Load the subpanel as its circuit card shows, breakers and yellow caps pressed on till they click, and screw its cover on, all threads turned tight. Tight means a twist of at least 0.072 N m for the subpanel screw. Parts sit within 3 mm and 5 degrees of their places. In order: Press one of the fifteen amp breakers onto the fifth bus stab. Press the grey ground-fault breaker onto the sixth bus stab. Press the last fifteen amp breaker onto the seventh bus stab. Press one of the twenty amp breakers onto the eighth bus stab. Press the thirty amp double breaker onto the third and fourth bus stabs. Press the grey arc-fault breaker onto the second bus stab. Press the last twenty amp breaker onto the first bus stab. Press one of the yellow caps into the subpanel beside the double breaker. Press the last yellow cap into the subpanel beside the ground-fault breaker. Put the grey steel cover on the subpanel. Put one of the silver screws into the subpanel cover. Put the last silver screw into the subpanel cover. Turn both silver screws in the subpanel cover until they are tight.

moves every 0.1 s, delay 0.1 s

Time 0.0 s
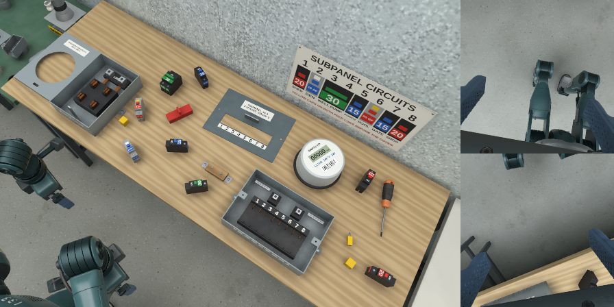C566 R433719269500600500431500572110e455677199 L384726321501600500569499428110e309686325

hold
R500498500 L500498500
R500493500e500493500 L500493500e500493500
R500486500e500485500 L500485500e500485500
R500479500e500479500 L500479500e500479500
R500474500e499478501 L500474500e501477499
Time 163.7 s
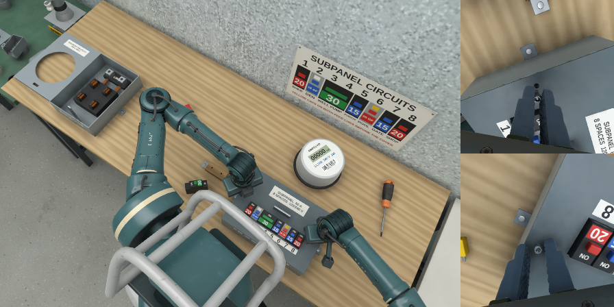C566 R568773297500600499400500493018e600700233 L511769335509600499591492541007e446712379

L500509500
L500507500
hold
hold
L500502500
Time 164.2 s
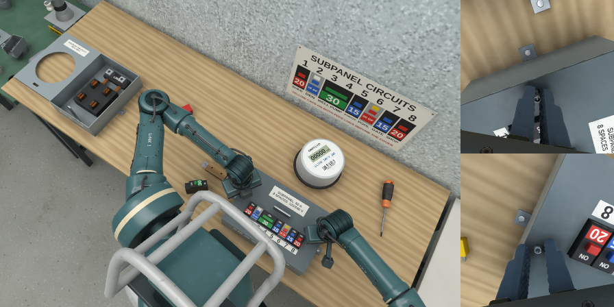C566 R568773297500600499400500493018e600700233 L511771335510600500591491541007e446712379

L500498500
L500491500
L500484500
L500485500
L500490500
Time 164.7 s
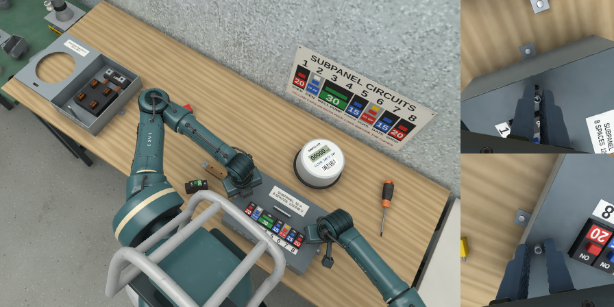C566 R568773297500600499400500493018e600700233 L511767335509600499591492541007e446710379

L500495501
hold
L500500500
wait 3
L500502500e500498500
L500505500e500499500
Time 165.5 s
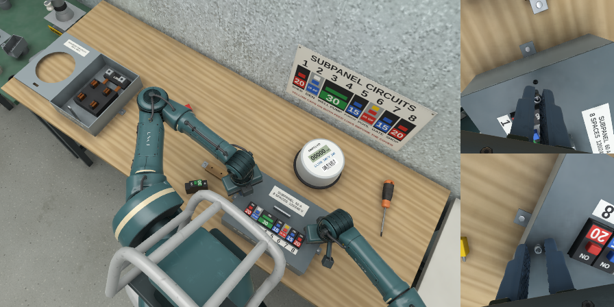C566 R568773297500600499400500493018e600700233 L511765335509600499591492541007e446710379

L501508500e501502500
L500512500500499500500e500505500
L500513500
L500511500
L500509500
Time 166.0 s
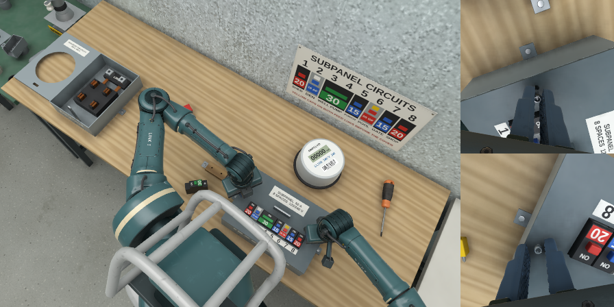C566 R568773297500600499400500493018e600700233 L511770335509600499591492541007e446712379

L500506500
L500505500
hold
hold
L500502500
L500498500
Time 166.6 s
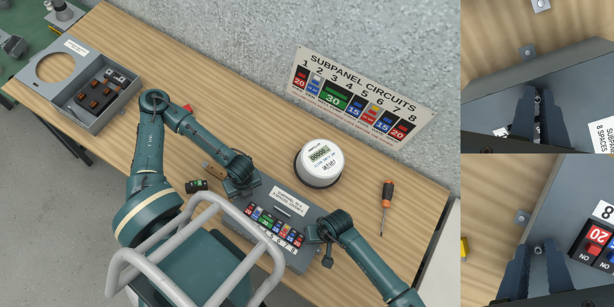C566 R568773297500600499400500493018e600700233 L511771335509600500591492541007e446712379

L500491500
L500484500
L500485500
L500489500
hold
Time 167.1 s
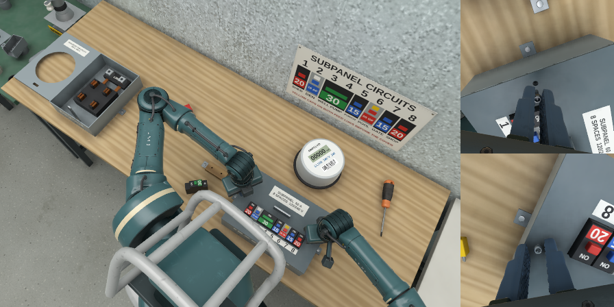C566 R568773297500600499400500493018e600700233 L511765335509600499591492541007e446710379

hold
hold
L500503501
L500506501
L500509500
L500510500
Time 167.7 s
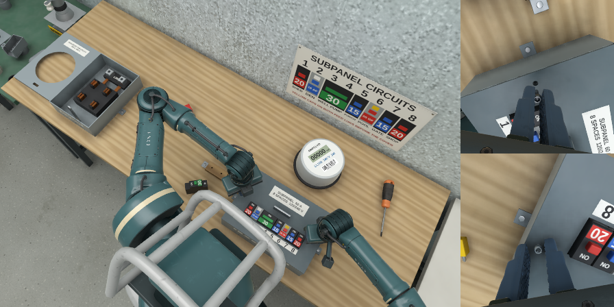C566 R568773297500600499400500493018e600700233 L511766335509600499591492541007e446710379

L501508500
L501506500
hold
hold
hold
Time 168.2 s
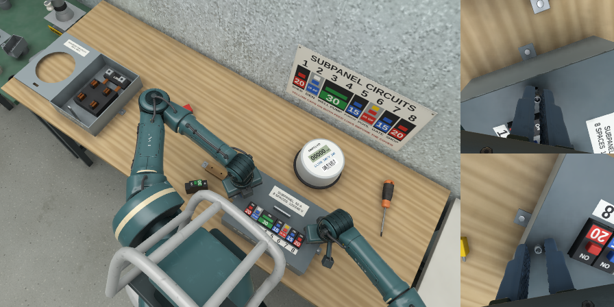C566 R568773297500600499400500493018e600700233 L511770335509600499591492541007e446712379

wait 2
L500501501
L500502501
L500503500
L500503500
L500503500
L500502500
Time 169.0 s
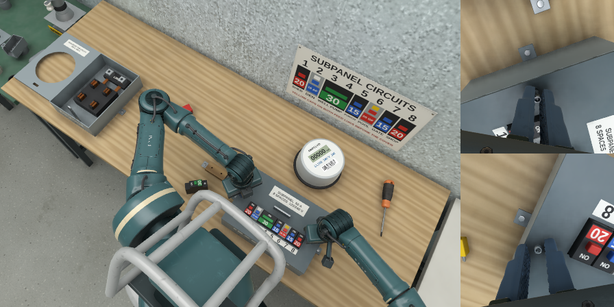C566 R568773297500600499400500493018e600700233 L511771335509600499591492541007e446712379

L500502500
hold
L500501500
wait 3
L499501500
hold
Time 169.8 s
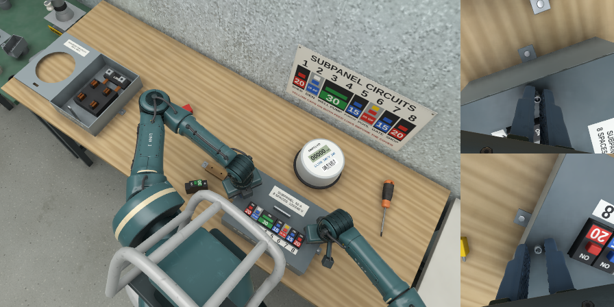C566 R568773297500600499400500493018e600700233 L511772335509600499591492541007e446713379

L500502500
L500503500
L500503500
hold
hold
hold
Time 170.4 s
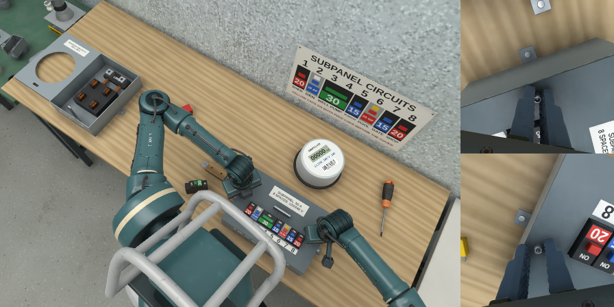C566 R568773297500600499400500493018e600700233 L511772335509600499591492541007e446713379

hold
hold
L500501500500500500510
L500501499500500500506
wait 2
L500501500
L500501500499500501500
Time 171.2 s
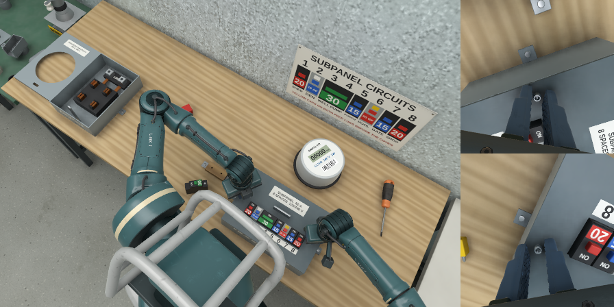C566 R568773297500600499400500493018e600700233 L511772335509600500591492541013e446713379

L500501500500500502500
L499501500500500504500
L499500500500500506500
L500500500500500505500
L500500500500500503500
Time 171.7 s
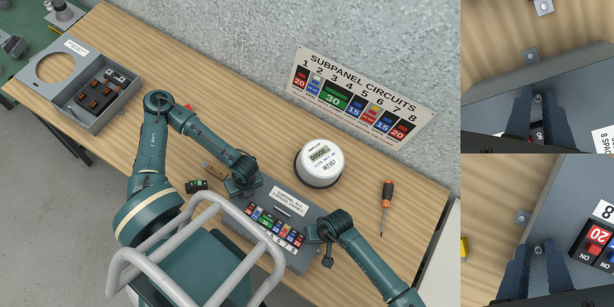C566 R568773297500600499400500493018e600700233 L511772335502600499591499541013e450713379

L500500500
L500500500500500501500
hold
hold
R500500500500500500482 L500500500500500500486
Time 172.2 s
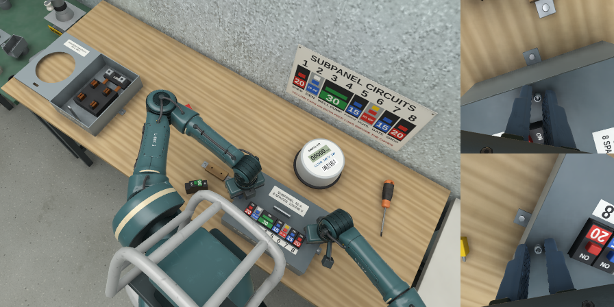C566 R568773297500600499400500493018e600700233 L511773335500600499591500541013e450713379

hold
hold
R501500500
R501500500500514499500 L500500500500513500500e500494501
R501500500500537499500 L500500500500537500500
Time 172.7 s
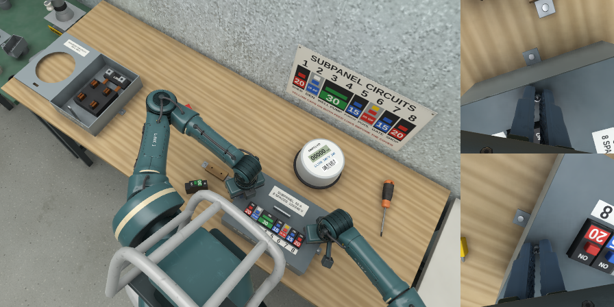C566 R567773297500600499400500500008e600700233 L511772335500600499594500535007e451712379

R501500500500554500500 L500500500500555500500
R501500500500561500500 L500500500499561500500
R500500500500561499500e500497500 L500500500499561500500
R500500500500562499500 L500500500499561500500
R500500500500561500500 L500500500499561499500e499496500
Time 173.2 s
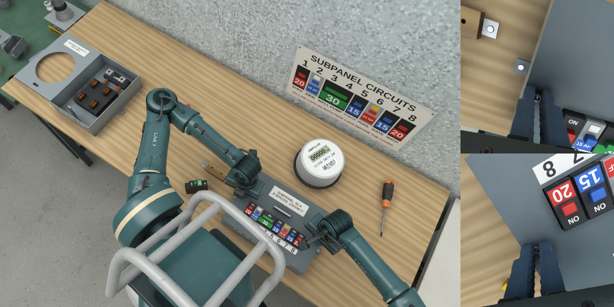C566 R568773297501600499451501587008e600700233 L511773335500600499577500436007e451711379

R499500500500562500500 L500500500499562499500
R499500501500561500500 L500500500500561499500
R499500501500562500500 L500500500500562500500e503494500
R499500501501562500500 L500500500500562500500
R499500502501561499500e500498500 L500500500499561500500
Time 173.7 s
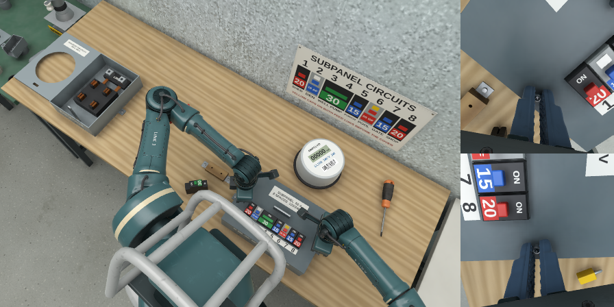C566 R568773297500600499557501582008e600700233 L511773335500600499475500403007e451709380

R499500502500562499500 L500500500499562500500
R499500502501562500500 L500500500499562500500
R500500503501562500500 L500500500499562500500
R500500503501562499500e500498501 L500500500499562500500e501495501
R500500503501561499500 L500500500499561500500
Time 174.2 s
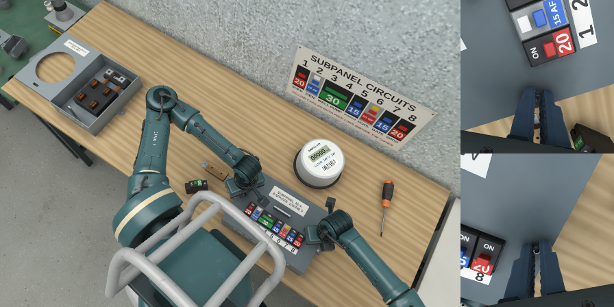C566 R567773296500600498599500484008e600700233 L511773335500600499402500480007e451708380

R501500503501561499500 L500500500499562500500
R501500502501562499500 L500500500499563500500
R501500502501562499500e500499500 L500500500499562500500e501496501
R502500502500562499500 L500500500499561500500
R502500502500562499500 L500500500499562500500
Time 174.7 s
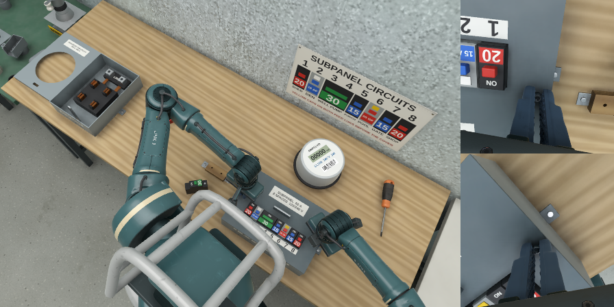C566 R567773297500600499528499404007e600700233 L511773335501600499440501580007e452706380

R502500501500561499500 L500500500500562500500
R502500501500562499500e500497500 L500500500499562500500e500495499
R502500500500548499510 L500500500499548500510
R502500500500525499506 L500500500500525501506
hold
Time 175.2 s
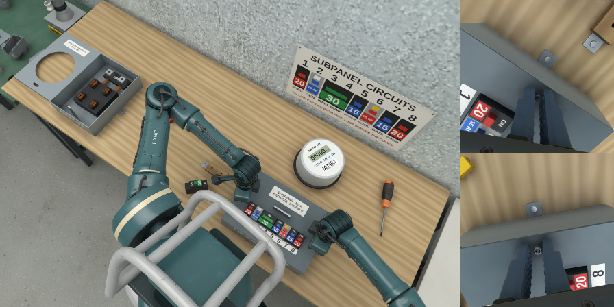C566 R568773297500600499444500417015e600700233 L511773335500600499523501597007e452705380

hold
R499500500500500500500 L500500500500500500500
hold
R500500500
hold
R500500500500487500500 L500500500500487500500
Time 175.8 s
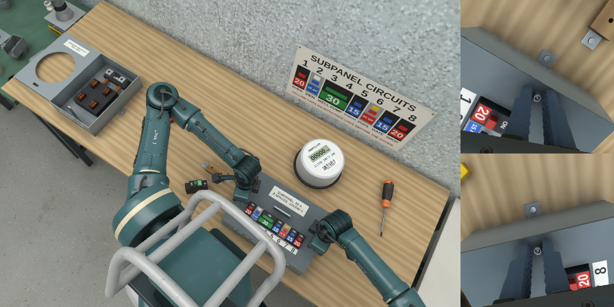C566 R567773297500600499443500418013e600700233 L511773335500600499524500597013e452705380

R500500500500463500500 L500500500500463500500
R500500500500445500500 L500500500500445500500
R500500500500439500500 L500500500500439500500e499502501
R500500500500438500500 L500500500500438500500
R500500500500438500500e499497502 L500500500500438500500
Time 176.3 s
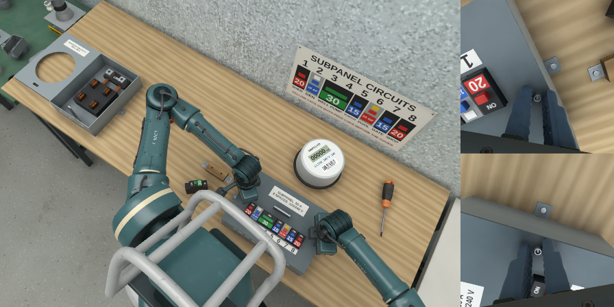C566 R567773297500600499519499402013e600701233 L511773335500600499448501585013e451706380

R500500500500439500500 L500500500501439501500
R500500500500439500500 L500500500501439501500e501499501
R500500500500439500500 L500500500500439500500
R500500500500438500500 L500500500500438500500
R500500500500438501500 L499500500500438501500
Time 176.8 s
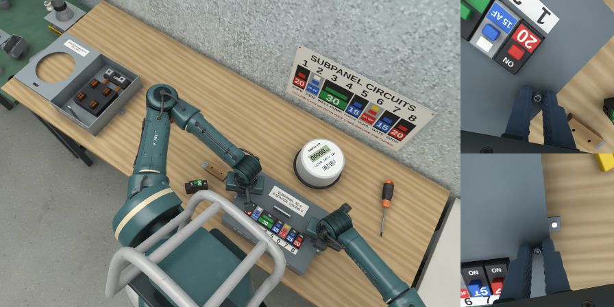C566 R567773297501600500597499475013e600700233 L511773335501600499401500490013e451708380

R500500500499439501500e500498500 L500500500501439500500e500501500
R500500500500439500500 L500500500501439500500
R500500500500439500500 L500500500500439500500
R500500500500439500500 L500500500500438500500
R500500500500438500500e500498500 L501500500500438501500e501502500
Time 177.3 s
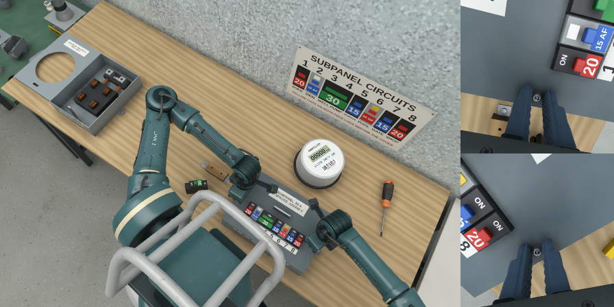C566 R567773297501600499565500576013e600700233 L511773335501600499466499406013e451709379

R500500500500439501500 L500500500500439501500
R500500500500439501500 L500500500500439500500
R500500500500438500500 L500500500501438500500e498502501
R500500500500438500500 L500500500501438500500
R500500500500439500500e500499500 L500500499500439500500
